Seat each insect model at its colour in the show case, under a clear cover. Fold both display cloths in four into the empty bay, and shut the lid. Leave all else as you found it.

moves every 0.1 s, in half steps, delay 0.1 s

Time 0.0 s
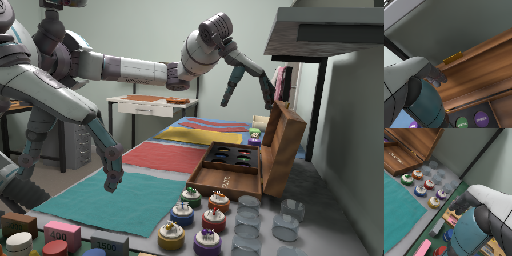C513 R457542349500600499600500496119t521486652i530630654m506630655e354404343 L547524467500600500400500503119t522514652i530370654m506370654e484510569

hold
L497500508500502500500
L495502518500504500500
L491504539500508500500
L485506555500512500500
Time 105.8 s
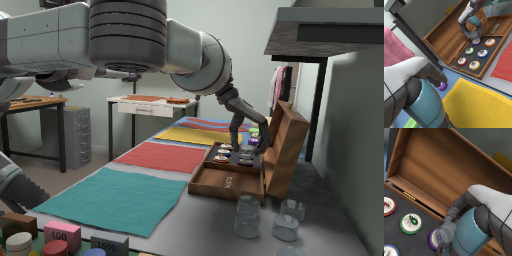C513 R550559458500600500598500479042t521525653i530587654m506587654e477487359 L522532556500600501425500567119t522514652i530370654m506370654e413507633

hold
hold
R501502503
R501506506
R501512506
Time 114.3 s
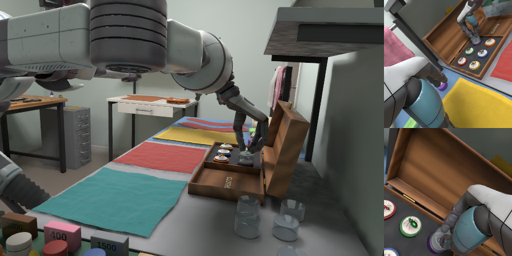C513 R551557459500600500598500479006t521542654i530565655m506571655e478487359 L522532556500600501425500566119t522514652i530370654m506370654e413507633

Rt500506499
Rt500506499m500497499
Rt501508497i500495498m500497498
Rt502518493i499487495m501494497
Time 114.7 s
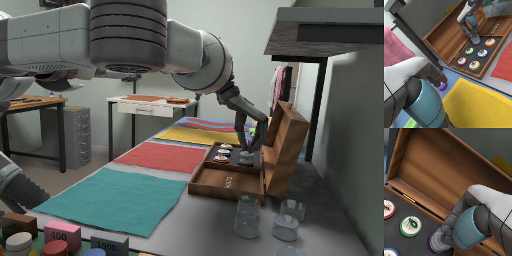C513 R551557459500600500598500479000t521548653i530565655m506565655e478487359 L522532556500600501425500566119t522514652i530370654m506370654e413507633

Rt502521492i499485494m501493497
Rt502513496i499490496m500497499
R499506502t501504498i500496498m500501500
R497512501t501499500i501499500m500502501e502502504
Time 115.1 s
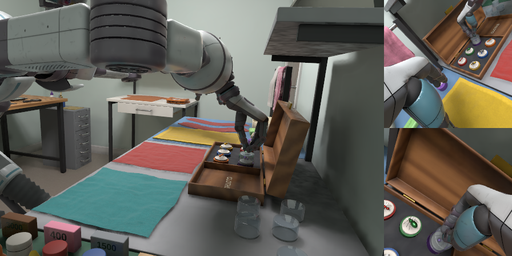C513 R551557459500600500598500479000t521552652i530564655m506561653e478487359 L522532556500600501425500566119t522514652i530370654m506370654e413507633

R497516501t500499500i501499500e502502504
R500514500e502504504
R500518500t501512495i499492496m500497498e502504504
R500522500t503524489i499484492m500493496e502510501
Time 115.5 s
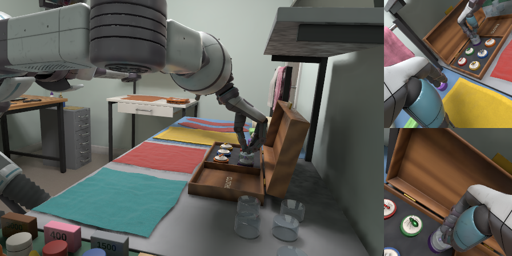C513 R551558459501600500598499479000t521549652i531564655m506563654e478487359 L522532556500600501425500567119t522514652i530370654m506370654e413507633

Rt505530486i498480490m501491495e502508501
Rm501492496
R498520499i496483492
Ri497482491
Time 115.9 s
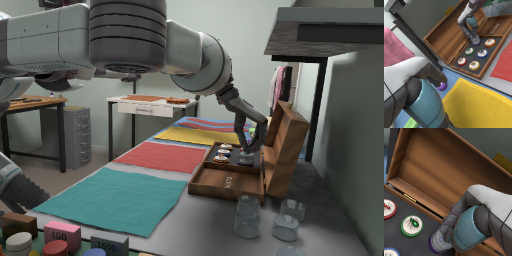C513 R551559459501600501598499479000t520553651i532561653m507561652e478487359 L522532556500600501425500566119t522514652i530370654m506370654e413507633

Rt505528488
hold
Ri499481491
hold
hold
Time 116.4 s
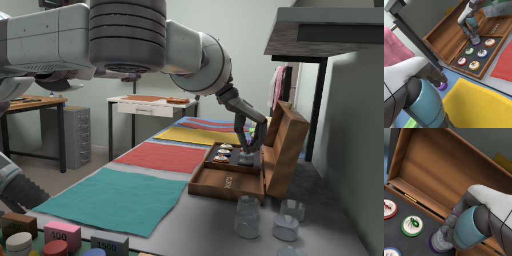C513 R551558459501600501598499479000t519553651i529562654m506561653e478487359 L522532556500600501425500566119t522514652i530370654m506370654e413507633

R499522497
R499524497
R499526497
R499528497
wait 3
R499518497
R499508497
R499498497
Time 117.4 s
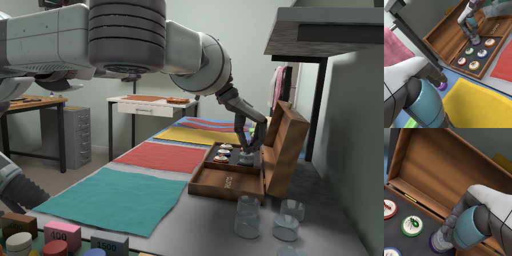C513 R551558459501600501598499479000t519553651i529562654m506561653e478488359 L522532556500600501425500566119t522514652i530370654m506370654e413507633

R499490497
R501488498
R500492500
hold
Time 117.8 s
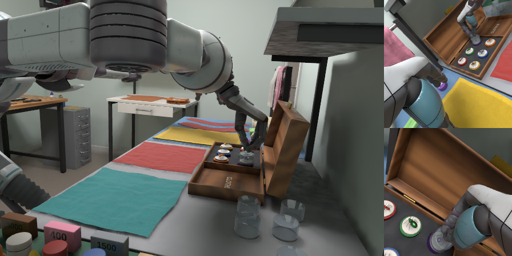C513 R551557459500600500598500479000t519554651i529563654m506561653e478487359 L522532556500600501425500567119t522514652i530370654m506370654e413507633

hold
hold
Rt505522489i500485492m500496497
Rt503498498i501508501m499513502
Rt502475502i501526502m499528503
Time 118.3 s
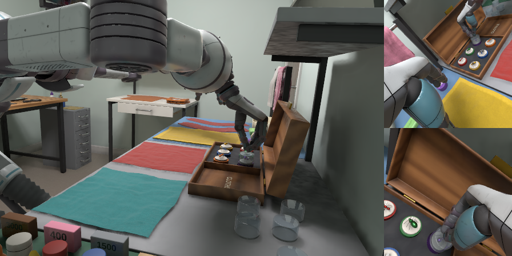C513 R551557459500600500598500479000t519554651i530563654m506563653e478487359 L522532556500600501425500566119t522514652i530370654m506370654e413507633

Rt501462502i501537502m498534503
Rt500469502i500525500m500521500
Ri500511499m501510499
Rt500496500m501503499
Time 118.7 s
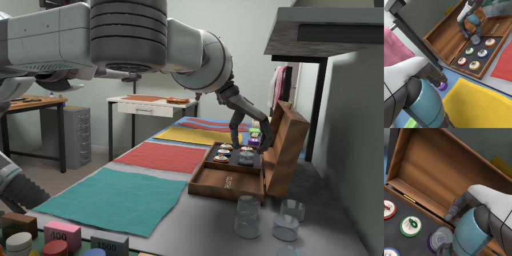C513 R551557459500600500598500479056t521520653i531597656m505596655e478487359 L522532556500600501425500566119t522514652i530370654m506370654e413507633

hold
Ri499500500
hold
Rt501501501i499499500
hold
Ri500499499
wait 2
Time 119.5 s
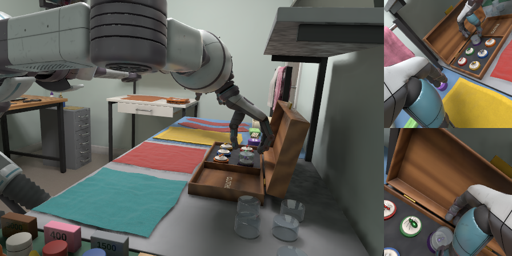C513 R551557459500600500598500479058t521519654i530597654m505598655e478487359 L522532556500600501425500566119t522514652i530370654m506370654e413507633

R500506500
R500510500
R500518500
R500522500e502506504
R500526500e502504504
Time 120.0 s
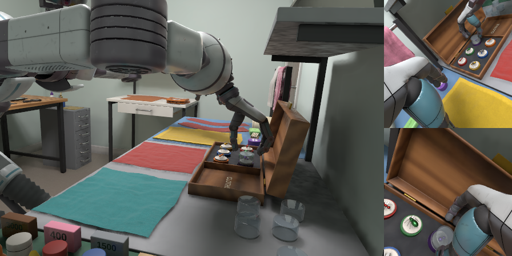C513 R551558459500600500598500479058t521519654i530597654m505598655e478488359 L522532556500600501425500566119t522514652i530370654m506370654e413507633

R500526500e502508501
R500522500
R500516500
hold
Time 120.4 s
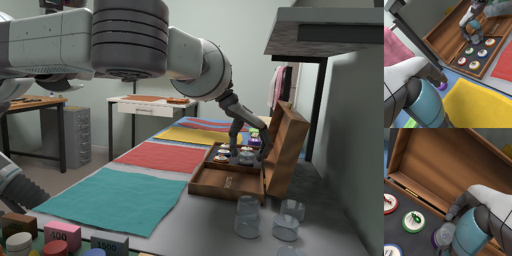C513 R551564459500600500598500479058t521519654i530597654m505598655e478490360 L522532556500600501425500566119t522514652i530370654m506370654e413507633

hold
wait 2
Rt500502500i500499501m500498500
Rt500505500i500496501m500495500
Ri500495500m500495500
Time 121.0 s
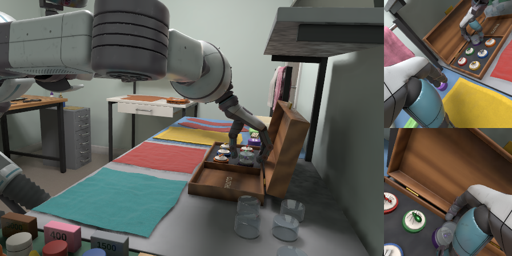C513 R551564459500600500598500479057t521519654i530597655m505597655e478490360 L522532556500600501425500566119t522514652i530370654m506370654e413507633

Rt500505500i500494500m500495500
Rt500505500i500493500m500495500
Ri500494500m500495500
Rt500499500i500493500m500495500
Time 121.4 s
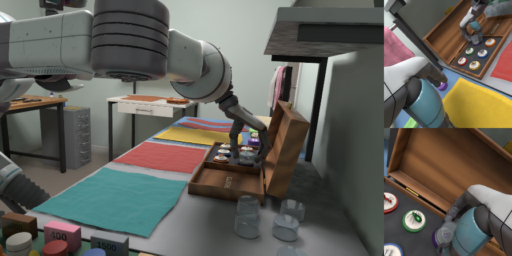C513 R551564459500600500598500479045t522524654i530590655m506591655e478490360 L522532556500600501425500566119t522514652i530370654m506370654e413507633

Rt500503499i500497499m500499499
Rt500508498i500497499
Rt501512498i500496499m500500499
Ri500495499m500498500
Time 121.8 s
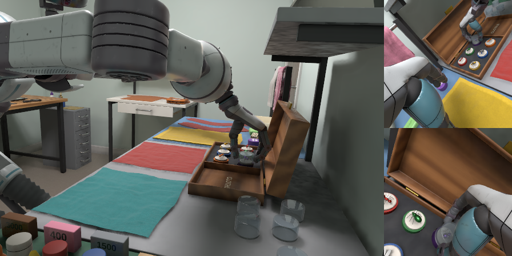C513 R551564459500600500598500479043t521524653i530587655m505589654e478490360 L522532556500600501425500566119t522514652i530370654m506370654e413507633

Ri500494499
hold
Rt500508499
hold
hold
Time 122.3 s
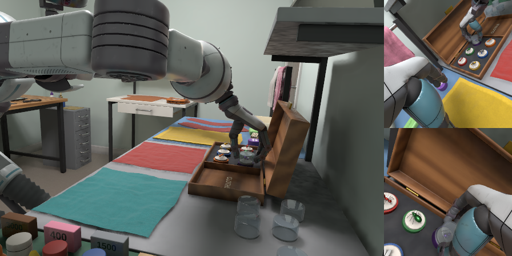C513 R551564459500600500598500479042t521526653i530587655m505589655e478490360 L522532556500600501425500566119t522514652i530370654m506370654e413507633

R500496500
R500494500
hold
R500498500
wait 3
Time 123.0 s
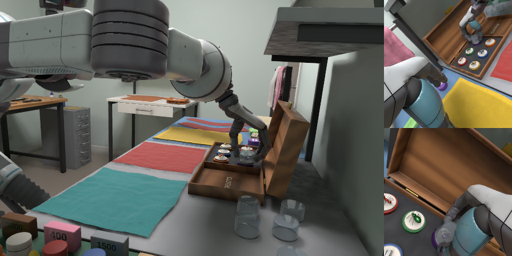C513 R551564459500600500598500479042t521526653i530587655m505589655e478490359 L522532556500600501425500566119t522514652i530370654m506370654e413507633

R500506500
R500510500
hold
hold
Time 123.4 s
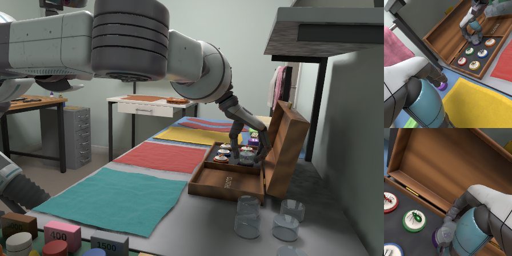C513 R551565459500600500598500479042t521526653i530587655m505589655e478490360 L522532556500600501425500566119t522514652i530370654m506370654e413507633

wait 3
Rt501504499i500497499m500499499
Rt500499500i500499500m500499500
Ri500501500m500501500
Ri500501500
Rt500499500i500501500m500502500
Ri500502500m500502500
Rt500495500i500506500m500505500
Ri500507500
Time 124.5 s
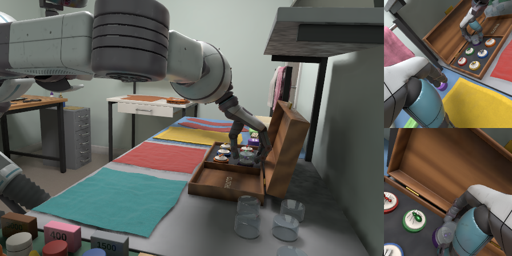C513 R551565459500600500598500479047t521523653i530590655m505592655e478491360 L522532556500600501425500566119t522514652i530370654m506370654e413507633

Rt500498500i500504500
hold
Rt500501500
Rm501500500
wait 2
R500494500
R500484500
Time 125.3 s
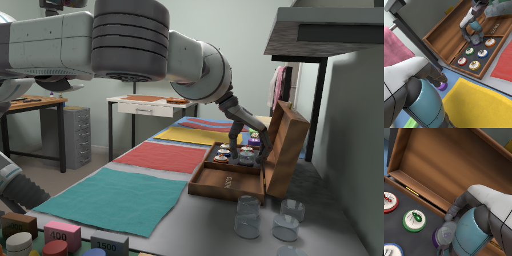C513 R551565459500600500598500479054t521520653i530595655m506595655e478491360 L522532556500600501425500566119t522514652i530370654m506370654e413507633

R500474500
R500468500
R500470500e497480498
R501478498
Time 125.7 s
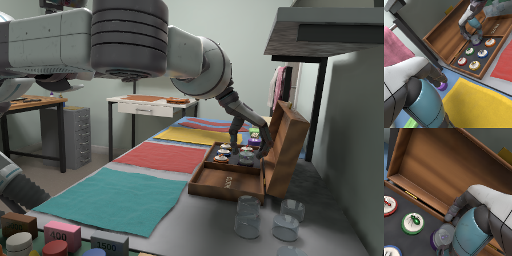C513 R551560459500600500598500479054t521520653i530595655m506595655e478489359 L522532556500600501425500566119t522514652i530370654m506370654e413507633

R501488498
hold
hold
hold
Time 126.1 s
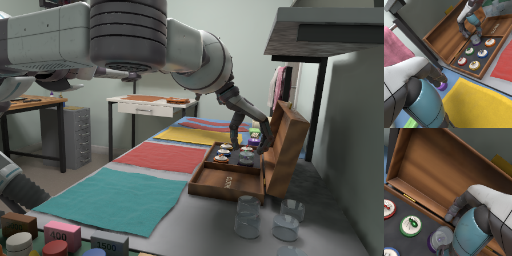C513 R551557459500600500598500479054t521520653i530595655m506595655e478487359 L522532556500600501425500566119t522514652i530370654m506370654e413507633

R497494491t500497500i500503500m500503500
R490488479500502500500t500495500i500505500m500505500
R482480459
R475480447500502500500e470486451
R471486435500504500500e464488445
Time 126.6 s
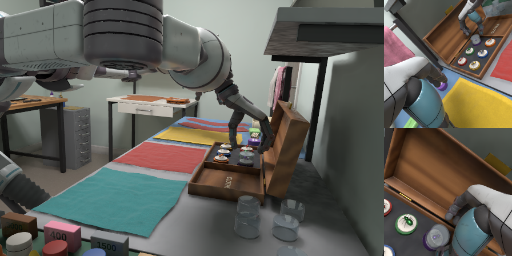C513 R549555455500600500598500478062t521517653i530599655m506600655e475486355 L522532556500600501425500566119t522514652i530370654m506370654e413507633

R469494431501506503500e460496440
R466500427501506503500e455498437
R466502427499504502500
R466500427500504500500
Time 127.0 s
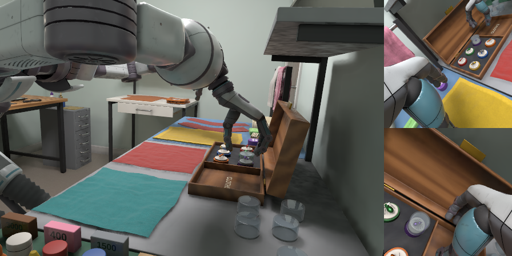C513 R543554441500600501597500475063t521516653i530600655m506600655e468485343 L522532556500600501425500566119t522514652i530370654m506370654e413507633

R466502427499506502500
R469500427499506502500e450500445
R471500428499506502500e447496446
R480502425500506500500e446502447
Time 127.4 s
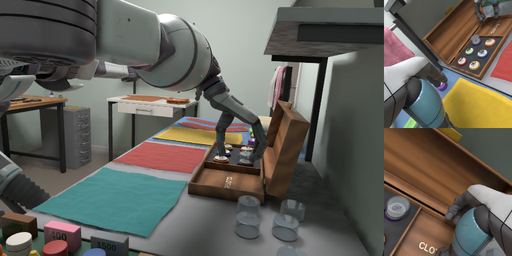C513 R536554427500600500596500472064t521516653i530600655m506600655e458486331 L522532556500600501425500566119t522514652i530370654m506370654e413507633

R489504423500506500500e447506450
R495506420499506502500
R497502421500508500500
R497506421500508500500
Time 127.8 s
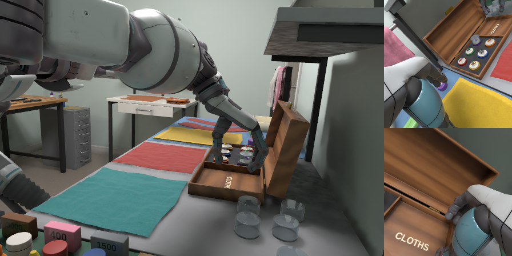C513 R534554411500600500595500468064t521516653i530600655m506600655e447486321 L522532556500600501425500566119t522514652i530370654m506370654e413507633

R500508423500508500500e454504467
R514514432
R528520447500504500500
R531524463
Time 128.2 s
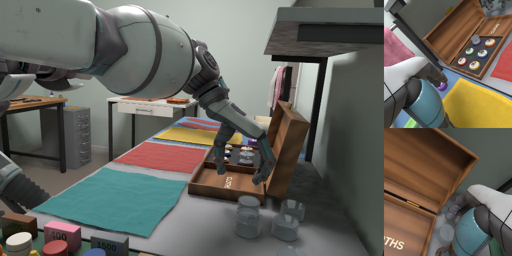C513 R534556396500600500593500463064t521516653i530600655m506600655e438488315 L522532556500600501425500567119t522514652i530370654m506370654e413507633

R527518477
R515508488
hold
hold
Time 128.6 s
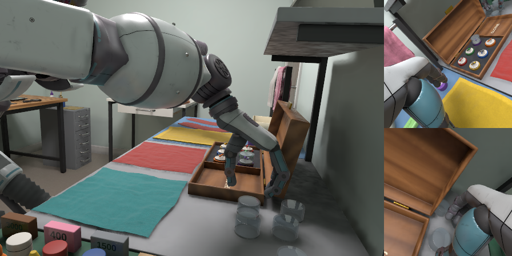C513 R539560391500600500593500463064t521516653i530600655m506600655e438490314 L522532556500600501425500566119t522514652i530370654m506370654e413507633

hold
hold
R500506500
R500510500
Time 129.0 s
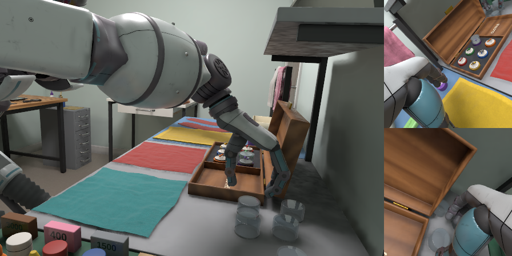C513 R539559390500600500593500463064t521516653i530600655m506600655e437490314 L522532556500600501425500566119t522514652i530370654m506370654e413507633

R500518500
R501524498
R500532500
R500532500
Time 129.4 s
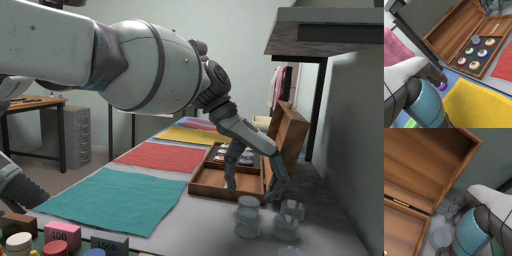C513 R539563390500600500593500462064t521516653i530600655m506600655e438492314 L522532556500600501425500566119t522514652i530370654m506370654e413507633

R500530500e505506503
R500526500
R500522500
R500514500
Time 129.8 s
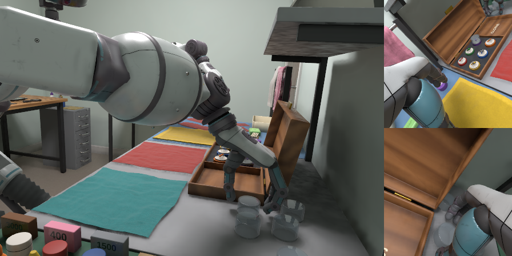C513 R539569390500600500593500462064t521516653i530600655m506600655e438493314 L522532556500600501425500566119t522514652i530370654m506370654e413507633

R500508500
hold
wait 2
Rt500505500i499496500m500496500
Rt500507500i499495500m500495500
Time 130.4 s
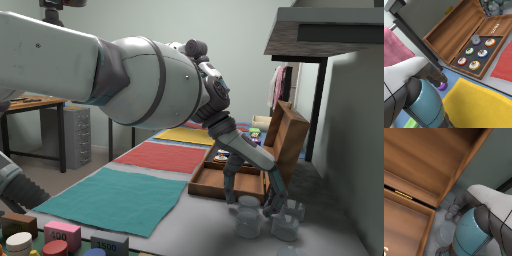C513 R539570390500600500593500462064t521516653i530600655m506600655e439494315 L522532556500600501425500566119t522514652i530370654m506370654e413507633

Ri500495500m500495500
Rt500504500i500494500m500495500
Rt500503500i500494500m500495500
Rt500503500i500494500m500495500
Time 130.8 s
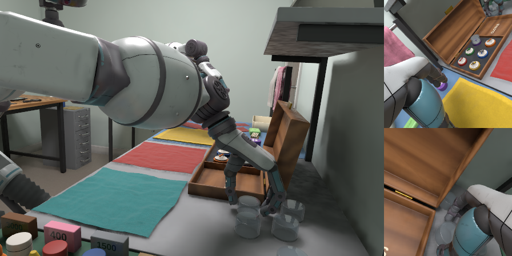C513 R539570390500600500593500463051t521522653i530594655m506594655e439494315 L522532556500600501425500566119t522514652i530370654m506370654e413507633

Rt500504500i500494500m500495500
Rt500504500i500494500m500495500
Rt500501500i500498500m500499500
Rt500505499i500497499
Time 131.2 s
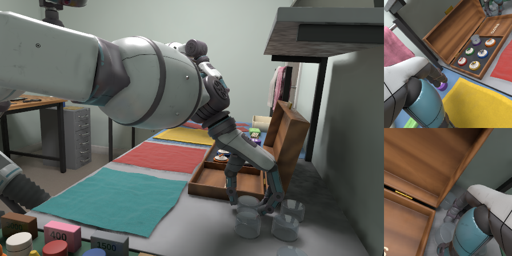C513 R539570390500600500593500463043t521524654i530587655m506588655e439494315 L522532556500600501425500566119t522514652i530370654m506370654e413507633

Rt501509498i500495498m500499499
Rm500498499
Rt501509499i500493499m500496499
hold
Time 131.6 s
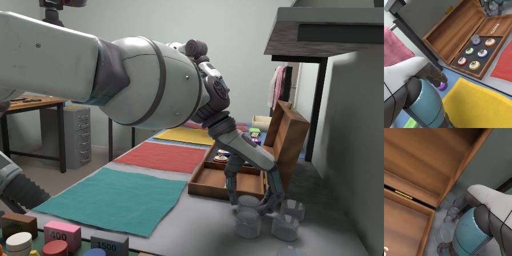C513 R539570390500600500593500463042t521525653i530587654m506589654e439494315 L522532556500600501425500566119t522514652i530370654m506370654e413507633

hold
hold
R500488500
R499472502
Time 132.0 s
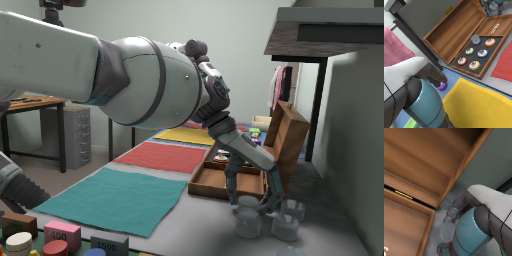C513 R539570390500600500593500463042t521525653i530587655m506588654e439494315 L522532556500600501425500566119t522514652i530370654m506370654e413507633

R493452503
R483442503e489472495
R465442510499498502500
R448450521499494502500
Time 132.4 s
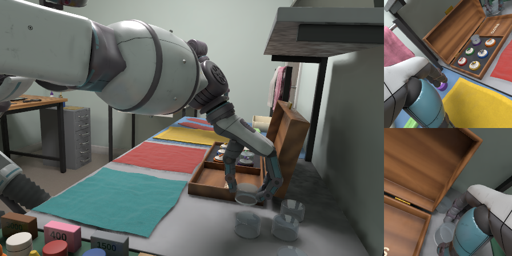C513 R537561391501600500593500463042t521525653i530587655m506588654e437491314 L522532556500600501425500566119t522514652i530370654m506370654e413507633

R447464537499494502500
R464472551500494500500
R485480567500492500500e532486521
R499486578499492502500e551482536
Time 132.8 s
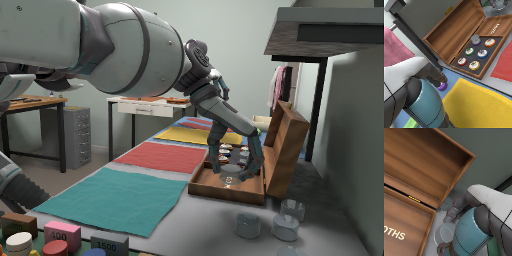C513 R528554399501600500594499467042t521525653i530587655m506588654e435488313 L522532556500600501425500566119t522514652i530370654m506370654e413507633

R510490583499494502500e563486546
R519492584502494501500e562486548
R524500580e562492551
R529498579500496500500e563490556
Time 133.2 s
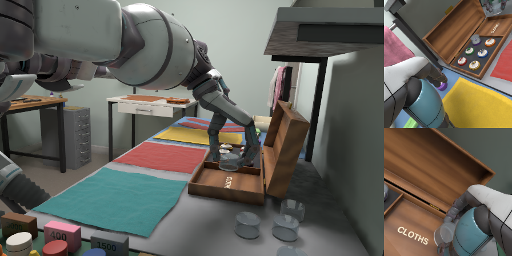C513 R531552415500600500596500471042t521525653i530587655m506588654e446486321 L522532556500600501425500566119t522514652i530370654m506370654e413507633

R529502579500496500500e562498558
R534498580e560496561
R529502579500496500500e557498562
R531498580e555494565
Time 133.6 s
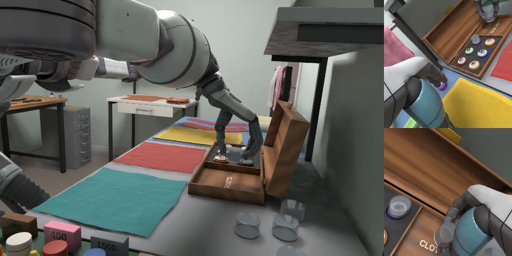C513 R536552431499600500596501473042t521525653i530587655m506588654e459484333 L522532556500600501425499567119t522514652i530370654m506370654e413508633

R530498578501496498500e551496565
R532500579501496498500e548498565
R530502578e545498566
R532498579501496498500
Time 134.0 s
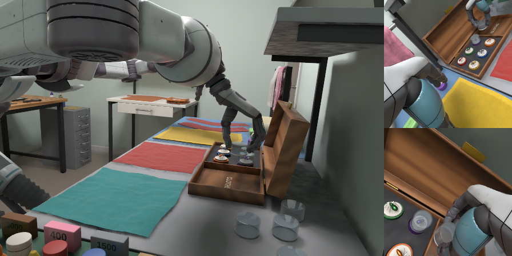C513 R542552447499600500597501476042t521525653i530587655m506588654e469484346 L522532556500600501425499567119t522514652i530370654m506370654e413508633

R530502578
R532502579500496500500e541506573
R532500579e536498572
R530504578e534500573
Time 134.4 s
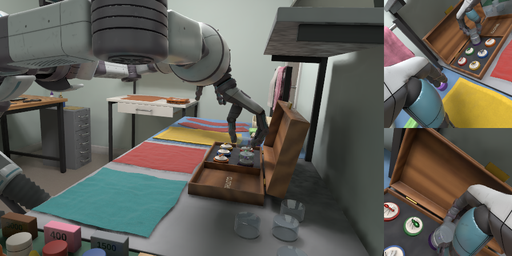C513 R549552463499600500598501478042t521525653i530587655m506588654e478484360 L522532556500600501425499566119t522514652i530370654m506370654e413507633

R527514568499498497500e527508561
R520532554e524520554
R513538535e513520530
R508532520
